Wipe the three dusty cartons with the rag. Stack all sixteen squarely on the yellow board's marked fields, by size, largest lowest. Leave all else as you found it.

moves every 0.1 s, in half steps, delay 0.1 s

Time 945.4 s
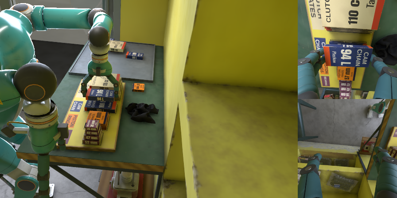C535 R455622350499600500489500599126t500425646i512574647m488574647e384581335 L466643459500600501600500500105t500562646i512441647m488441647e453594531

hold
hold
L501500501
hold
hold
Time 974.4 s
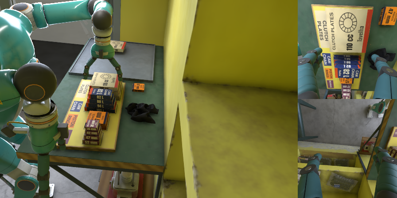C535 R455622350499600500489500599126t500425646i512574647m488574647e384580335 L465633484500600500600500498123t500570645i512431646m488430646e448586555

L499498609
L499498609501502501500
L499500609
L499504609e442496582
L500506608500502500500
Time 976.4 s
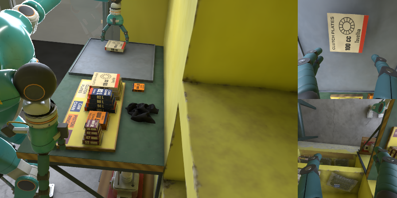C535 R455622350500600500489500599126t500425646i512574647m488574647e384581335 L464640597500600499600500492123t500570645i512431646m488430646e391583607

L500510547
L499506527
hold
hold
hold
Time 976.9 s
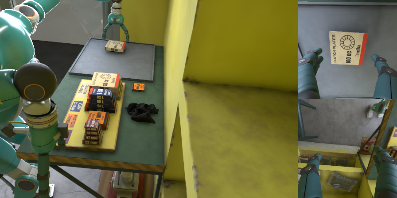C535 R455622349499600500489500599126t500425646i512574647m488574647e384581335 L464642606500600500600500492123t500570645i512431646m488430646e390584608

hold
hold
L501512501
L503526503500502500500
L502538504
L500540503
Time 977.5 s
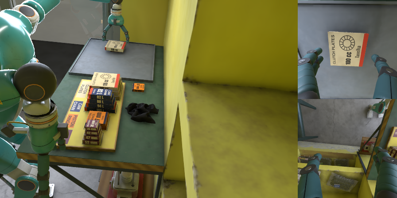C535 R455622349499600500489500599126t500425646i512574647m488574647e384581335 L464646606500600500600500491123t500570645i512431646m488430646e390585608

L500532500
L500522500
L501510499
L500504500
hold
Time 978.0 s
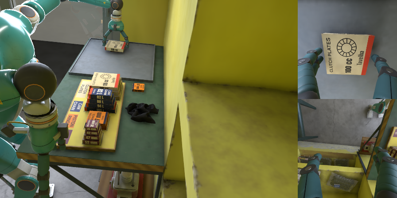C535 R455622350499600500489500599126t500425646i512574647m488574647e384581335 L465652607500600500600500491123t500570645i512431646m488430646e390586608

hold
L500500500t500496500i500505500m500505500
Lt500488500i500513500m500512500
Lm500512500
Lt500491500i500505500m500510500
Lt500502500m500500501
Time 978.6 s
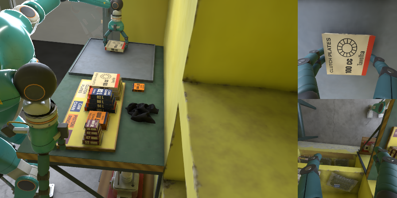C535 R455622350499600500489500599126t500425646i512574647m488574647e384581335 L465652607500600500600500491106t500562645i512440646m488440646e390586608

Lt500496502i500506501m500504501
Lt500489503i500513502m500510502
Lt500482503i500516502m500515502
hold
Lt500480502i500517501m500515501
Lt500481501
L500500500
hold
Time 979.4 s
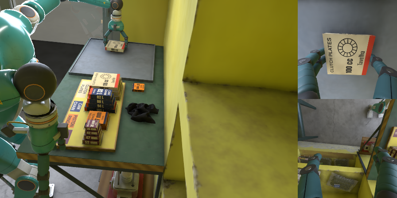C535 R455622350499600500489500599126t500425646i512574647m488574647e384581335 L464652607500600500600500491103t500561646i512442647m488442647e390586608

hold
L500496500
L501486499
L501474493
L501466470
L500462442
L500466415500498500500
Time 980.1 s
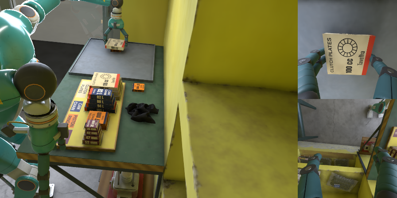C535 R455622350499600500489500599126t500425646i512574647m488574647e384581335 L465647602500600500600500491103t500562646i512442647m488442647e390585608

L503472398e521490492
L502476390500498500500e531496491
L501478388500496500500e534502490
L499482390
L499480390499498501500
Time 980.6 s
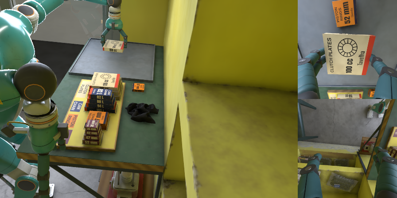C535 R455622349499600500489500599126t500425646i512574647m488574647e384581335 L465640574500600501600500494103t500562646i512442647m488442647e399584605

L501480391
L502482390500498500500
L502482390500498500500
L499482387499498501500e574502457
L499484387499498501500e573494448
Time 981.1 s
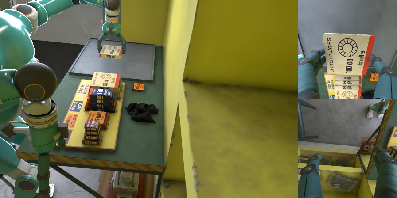C535 R455622350499600500489500599126t500425646i512574647m488574647e384581335 L465635544500600501600500496103t500562646i512442647m488442647e417587596

L501486388500498500500
L502490390
L501494388499496499500
L501500388
L501504391
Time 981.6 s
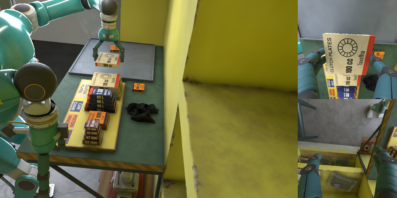C535 R455622350499600500489500599126t500425646i512574647m488574647e384581335 L466632514500600501600500498103t500562646i512442647m488442647e436586578

L501506402499498501500
L500506421
L501506443
L500506465
L501504482
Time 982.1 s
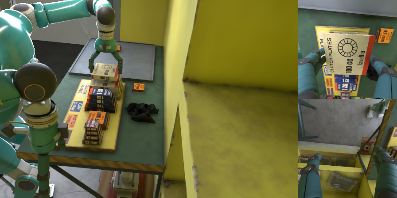C535 R455622349499600500489500599126t500425646i512574647m488574647e384581335 L466634492499600500600501500103t500562646i512442647m488442647e446587562

hold
hold
hold
hold
L496514502
L494528503500498500500
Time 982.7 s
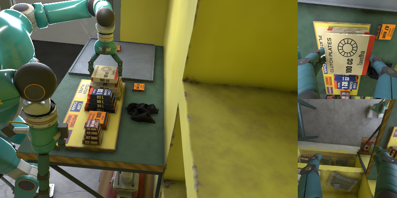C535 R455622349499600500489500599126t500425646i512574647m488574647e384581335 L466635491500600500600500499103t500562646i512442647m488442647e446588562

L497526503
L499514501
L499506499
hold
L500502500
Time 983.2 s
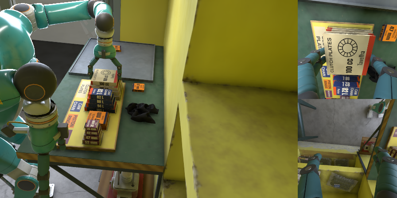C535 R455622350499600500489500599126t500425646i512574647m488574647e384581335 L466639491500600500600500501103t500562646i512442647m488442647e446590562

hold
L500502500500500500500t500485502i500512501m500511501
Lt500495501i500504501m500504501
Lt500501500i500499500m500499500
Lt500502500i500498500m500498500
Lt500503500i500497500m500497500
Lt500503500i500496500m500496500
L500500500t500506500i500492500m500492500
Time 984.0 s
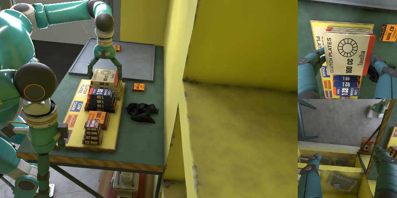C535 R455622349499600500489500599126t500425646i512574647m488574647e384581335 L466640491500600500600500500109t500565646i512439647m488440647e446590562

Lt500504500
hold
hold
hold
L500498500
L500496500
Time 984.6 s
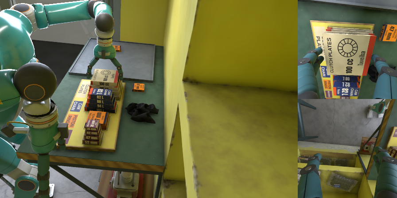C535 R455622350499600500489500599126t500425646i512574647m488574647e384581335 L465640491500600500600500500122t500570645i512431647m488431647e446590562

L500492500
L500488500
L500476500
L500470500
L500478500
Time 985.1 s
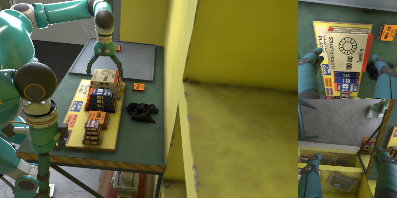C535 R455622350499600500489500599126t500425646i512574647m488574647e384581335 L465635491500600500600500500122t500570646i512431647m488431647e446588562

hold
hold
hold
L500486514t500491500i500509500m500507500
L500472533t500487500i500512500m500511500
L500472561500502500500i500512500m500511500e472482550
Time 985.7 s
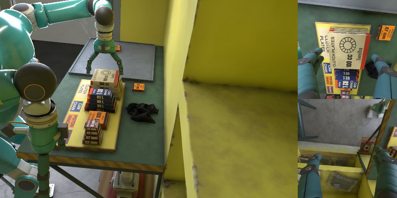C535 R455622349499600500489500599126t500425646i512574647m488574647e384581335 L465633492500600500600500500119t500569646i512433647m488433647e445587563

L500484585t500493500i500511500m500510500e458486571
L500494599500504500500t500496500i500511500m500510499
L499502603t500496500i500505500m500510500
L499510606t500495500i500505500m500504500
L499514603501502501500t500493500m500503500
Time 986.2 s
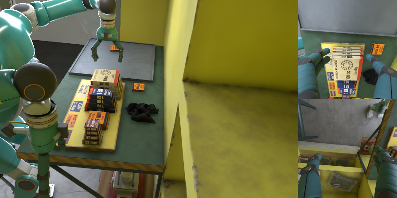C535 R455622350499600500489500599126t500425646i512574647m488574647e384581335 L465629517500600500600500498087t500555646i512450647m488451647e430585585

L500516605501504501500t500499500i500505500m500504500
L499518603i500501500m500502500
L499518603500502500500t500498500
L500518602t500493500i500505500m500505500
L500520605501502499500t500496500i500499500m500499500
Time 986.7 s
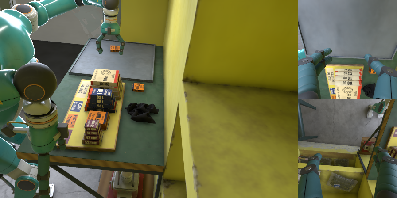C535 R455622350499600500489500599126t500425646i512574647m488574647e384581335 L465634546500600499600500496081t500551646i512453647m488453647e412586600

L500520605501504499500t500495500i500504500m500503500
L499520603t500501500i500498500m500498500
L500520602500502500500i500498500
L500522602500502500500m500498500
L500522602
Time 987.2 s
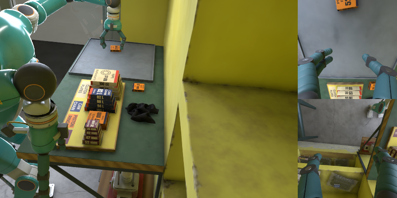C535 R455622349500600500489500599126t500425646i512574647m488574647e384581335 L465639574500600499600500493076t500547646i512454647m488454647e396585606

L499522603503502500500
L499524600503504500500e473490505
L498524586
L501520572
L500518552500502500500
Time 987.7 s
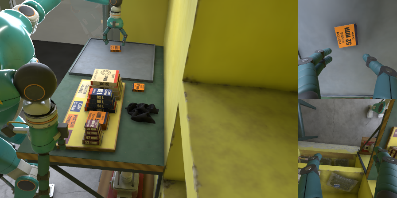C535 R455622349499600500489500599126t500425646i512574647m488574647e384581335 L464645600500600500600500491077t500548646i512453647m488454647e390584608

L500514533
L499508516
L500502506
hold
hold
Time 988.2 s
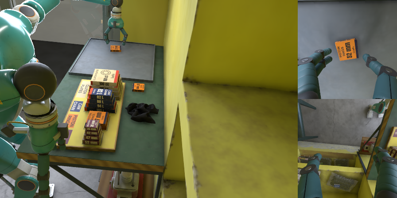C535 R455622349499600500489500599126t500425646i512574647m488574647e384581335 L464648606500600500599500490077t500548646i512453647m488454647e390585608

hold
L500500500500494500500
L501500501500486500500
L500502503500478500500
L500506503500474500500
L500522503500478500500
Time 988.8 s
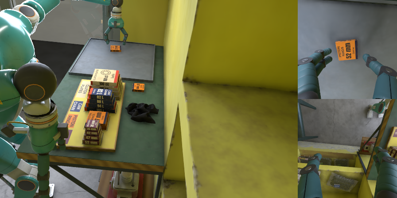C535 R455622349499600500489500599126t500425646i512574647m488574647e384581335 L464648606500600500600500502077t500548646i512453647m488454647e390585608

L501536501500484500500
L501538501
L500530500
hold
L500504500
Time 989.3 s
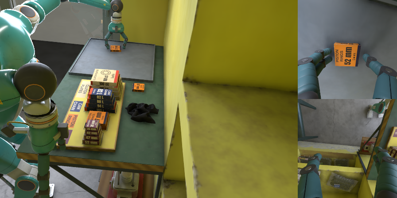C535 R455622350499600500489500599126t500425646i512574647m488574647e384581335 L464656607500600500599500512077t500548646i512453647m488453647e391587608

L500500500
hold
Lt500496500i500504500m500504500
Lt500488500i500512500m500511500
Lm500511500
Lt500489500i500511500m500511500
Lt500497499i500503499m500503499
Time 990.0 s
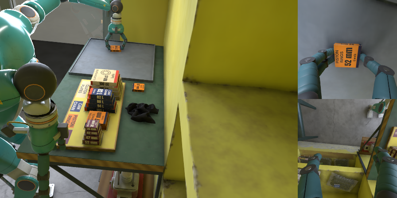C535 R455622349499600500489500599126t500425646i512574647m488574647e384581335 L464656607500600500599500511060t500539646i512462647m488462647e391587608

Lt500490498i500507499m500507499
Lt500483496i500512498m500511498
Lm500512498
Lt500481496i500516498m500515498
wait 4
L500498500
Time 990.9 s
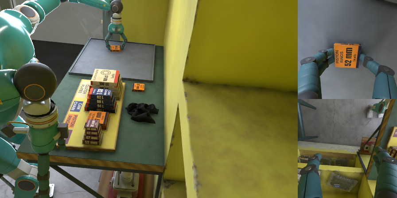C535 R455622350499600500489500599126t500425646i512574647m488574647e384581335 L464656607500600500599500511058t500538645i512463647m488463647e391587608

L500496500
L501486499
L501474493
L499466472
L498464446
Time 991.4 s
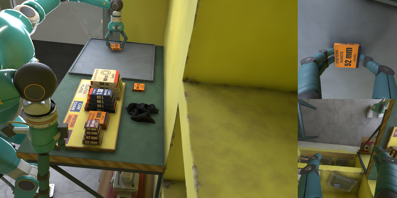C535 R455622350499600500489500599126t500425646i512574647m488574647e384581335 L465652606500600500599500511058t500538645i512463647m488463647e391586608

L500466421
L501468405500502500500
L501470397
L501472397500502500500
L500472395499502501500e541498486
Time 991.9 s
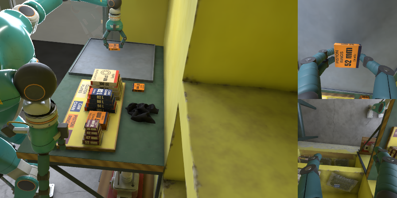C535 R455622350499600500489500599126t500425646i512574647m488574647e384581335 L465643579501600501599499510058t500538645i512463647m488463647e395585607

L500472395499502501500
L501472394
L501474394500502500500
L501476397500504500500
L500476398
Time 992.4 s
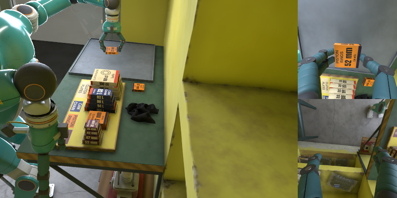C535 R455622350499600500489500599126t500425646i512574647m488574647e384581335 L465636551500600501600499508058t500538645i512463647m488463647e410586600

L500474395499502501500
L501474394e571492448
L501474394499502501500
L500476395500502500500
L500484395500502500500
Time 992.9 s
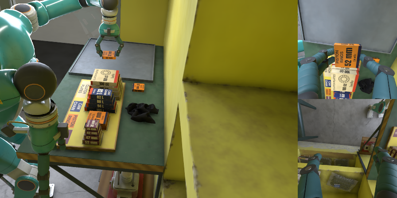C535 R455622350499600500489500599126t500425646i512574647m488574647e384581335 L465629522500600501600500506058t500538645i512463647m488463647e430585585

L501488394
L501494394499502499500
L501498394499504499500
L500500392
L500502392500502500500e538488407
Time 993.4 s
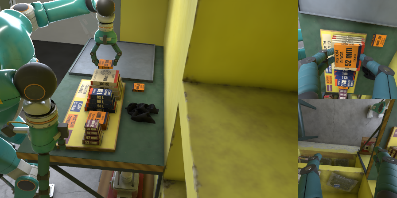C535 R455622350499600500489500599126t500425646i512574647m488574647e384581335 L466627493500600500600500504058t500538645i512463647m488463647e445584563

L500502392
L501502394499502499500
L502502392
L501502391499502499500
L500504392500504500500
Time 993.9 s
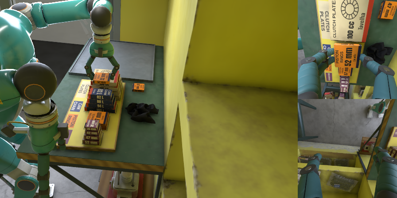C535 R455622350499600500489500599126t500425646i512574647m488574647e384580335 L466628464500600500600500502058t500538645i512463647m488463647e451582535

L500506395
L501518400499502499500
L501534408
L501552432499502499500
L499558460
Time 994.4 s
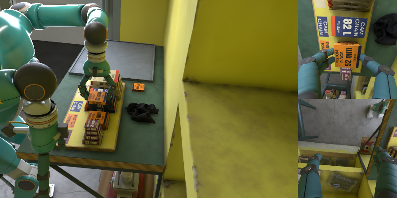C535 R455622349499600500489500599126t500425646i512574647m488574647e384580335 L466635439500600501600500500058t500538645i512463647m488463647e449584510

L501552479
L501534487
L500516494
hold
L500500500
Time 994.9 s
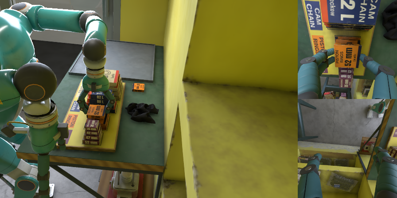C535 R455622350499600500489500599126t500425646i512574647m488574647e384580335 L466643435500600500600500500058t500538645i512463647m488463647e449589507

hold
L500500500
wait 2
L499514501
L499528504
L499528504
L499516501
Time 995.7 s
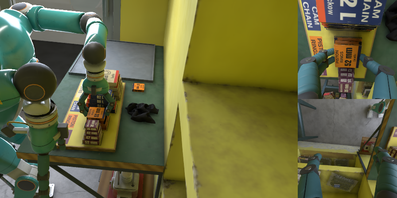C535 R455622350499600500489500599126t500425646i512574647m488574647e384580335 L466647436500600500600500500058t500538645i512463647m488463647e450591508

L500508500
hold
L500502500
hold
Lt500486498i500512498m500511498
Lt500495500i500504500m500504500
Lt500501500i500499500m500499500
L500500500t500502500i500498500m500498500
Lt500503500i500497500m500497500
Lt500503500i500496500m500496500
